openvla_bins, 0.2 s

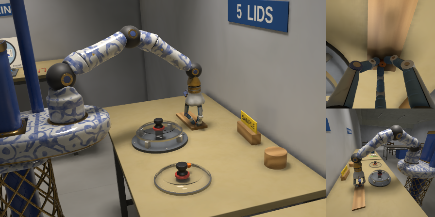R 156 63 1705, 7 94 33, 99 -4 -11, 15, tips 0 -11 146, 15 9 147, -16 9 147. Base. Camera 667, -7 -94 -33

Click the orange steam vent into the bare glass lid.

128 128 128 128 128 128 24 128 130 128 128 128 128 128 128 128 128 128 128
